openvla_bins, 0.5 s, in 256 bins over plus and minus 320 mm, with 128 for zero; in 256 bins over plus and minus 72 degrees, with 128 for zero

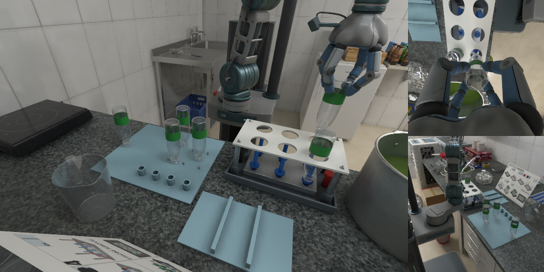R 346 -131 519, -1 84 55, 90 -23 37, 42, tips 0 -30 157, 31 0 157, 0 32 157, -31 0 157. Base. Camera 484, 1 -84 -55

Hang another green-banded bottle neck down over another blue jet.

129 132 130 128 128 128 44 128 128 128 128 128 128 128 128 128 128 128 128 128 128 128
